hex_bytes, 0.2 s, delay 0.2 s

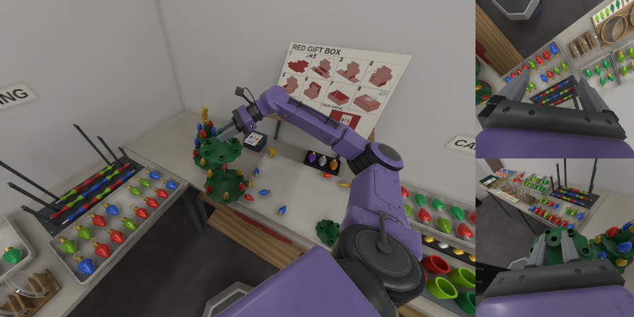R -60 346 452, -84 50 -21, -24 0 97, 27. L -553 285 107, 1 100 0, -96 0 -27, 94. Base. Head -28 46. Camera 709, 0 72 69, 100 0 0

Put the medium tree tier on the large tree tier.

7DE802817800800800C58800800800800800800000800800800800800
